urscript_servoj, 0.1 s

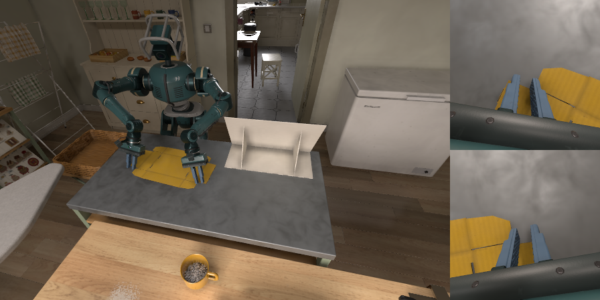R joints 106 10 -121 73 -94 68 -104, 611 -89 857, 40 -20 -90, -22 -97 12, 19. L joints 92 29 -99 60 -110 67 -147, 692 275 859, 46 20 -86, -1 -97 -23, 17. Torso joints 290. Base. Camera 1361 479 1595, -77 -9 -63, -9 100 -4
servoj([1.8491, 0.1782, -2.1045, 1.2790, -1.6382, 1.1823, -1.8161]) # right
rq_move(211) # right
servoj([1.6018, 0.5147, -1.7362, 1.0459, -1.9286, 1.1659, -2.5641]) # left
rq_move(215) # left
set_torso([0.290])
set_base([0.000, 0.000, 0.0000])

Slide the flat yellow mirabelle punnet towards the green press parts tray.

servoj([1.8308, 0.2157, -2.0873, 1.2473, -1.5824, 1.1899, -1.9737]) # right
rq_move(212) # right
servoj([1.6272, 0.5337, -1.7715, 1.1230, -1.8751, 1.2458, -2.5273]) # left
rq_move(214) # left
set_base([0.000, 0.000, -0.0001])
